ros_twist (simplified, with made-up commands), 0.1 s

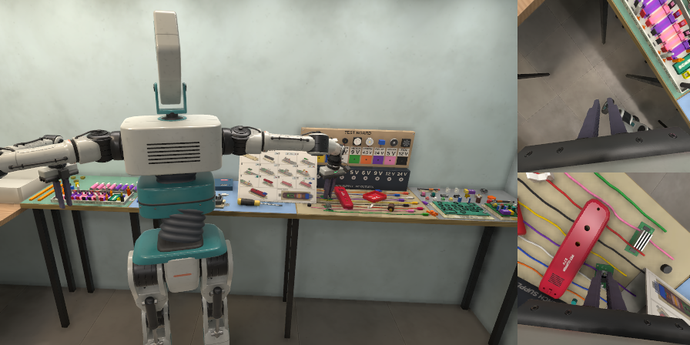R 264 -742 16, 13 2 -99, -19 98 0, 12. L 229 449 100, 0 0 -100, 71 -70 0, 18. Base. Camera -1123 -14 712, 91 -23 -35, -24 -97 2

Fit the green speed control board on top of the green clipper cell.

right_twist: {linear: {x: 0.000, y: 0.000, z: 0.090}, angular: {x: 0.00, y: 0.00, z: 0.00}}
right_gripper: {position: 0.000}
left_twist: {linear: {x: 0.000, y: 0.000, z: 0.000}, angular: {x: 0.00, y: 0.00, z: 0.00}}
left_gripper: {position: 0.018}
cmd_vel: {linear: {x: 0.000, y: 0.000}, angular: {z: 0.00}}
